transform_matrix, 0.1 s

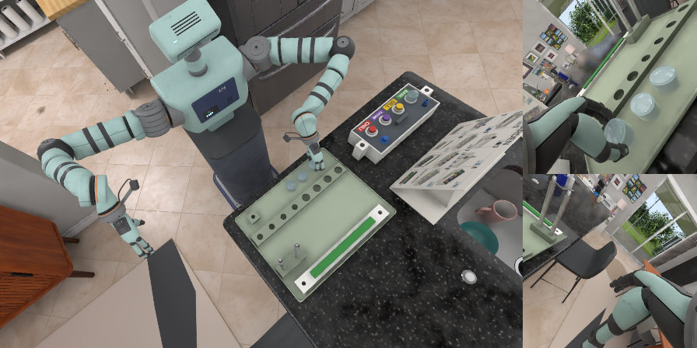R 416 -440 1189, 0 0 -100, 98 -18 0, 81, tips 13 -10 103, 18 89 104, 3 90 105. L 468 170 958, 0 0 -100, -99 12 0, 35, tips 13 -14 104, 21 -62 105, 5 -61 105. Base. Camera 795 -179 1904, -41 15 -90, 59 80 -13
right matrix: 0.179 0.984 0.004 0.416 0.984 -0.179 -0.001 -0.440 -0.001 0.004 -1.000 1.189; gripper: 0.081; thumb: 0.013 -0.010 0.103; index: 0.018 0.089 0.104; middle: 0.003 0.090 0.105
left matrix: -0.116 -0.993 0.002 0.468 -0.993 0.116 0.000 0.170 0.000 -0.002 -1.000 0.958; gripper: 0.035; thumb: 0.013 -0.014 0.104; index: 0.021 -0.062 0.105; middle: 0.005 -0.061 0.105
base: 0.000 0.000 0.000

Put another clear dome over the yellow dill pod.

right matrix: 0.179 0.984 0.005 0.415 0.984 -0.179 -0.001 -0.440 0.000 0.005 -1.000 1.189
left matrix: -0.085 -0.996 0.001 0.470 -0.996 0.085 0.001 0.192 -0.001 -0.001 -1.000 0.986; gripper: 0.020; thumb: 0.014 -0.025 0.103; index: 0.020 -0.055 0.104; middle: 0.005 -0.055 0.104
